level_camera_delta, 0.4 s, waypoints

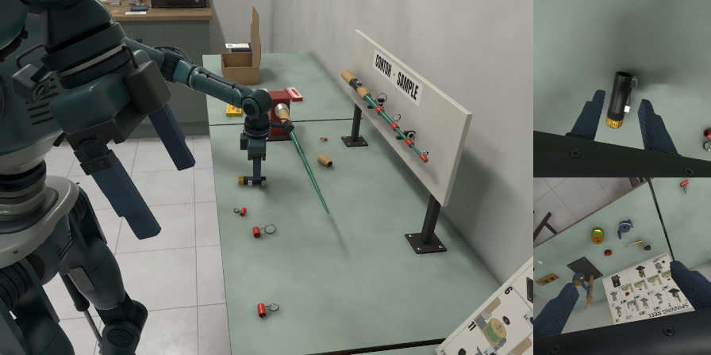R -94 237 370, 38 92 -5, 12 0 99, 110. L -15 635 1085, 0 99 13, 0 13 -99, 41. Base. Camera 1505, 1 52 85, 100 -2 0

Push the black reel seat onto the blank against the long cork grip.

R500500500 L501530506500497500497 B500500500
